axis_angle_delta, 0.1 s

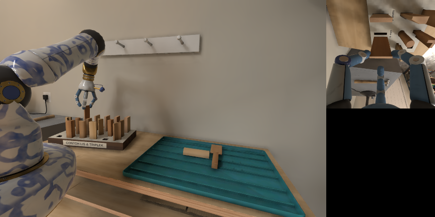R 570 294 178, -6 18 -98, -96 27 11, 48, tips 0 -35 147, 30 19 147, -23 13 145. Base. Camera -142 -452 314, 93 34 -15, 35 -94 3

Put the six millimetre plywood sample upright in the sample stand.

position: 0.0 -0.1 -1.7; rotation: 0.24 -0.41 -0.88 0.5; gripper: 3.4; thumb: 0.0 0.7 -0.2; index: -0.5 -0.8 -0.2; middle: 0.0 0.0 0.0
base: 0.0 0.0 0.0
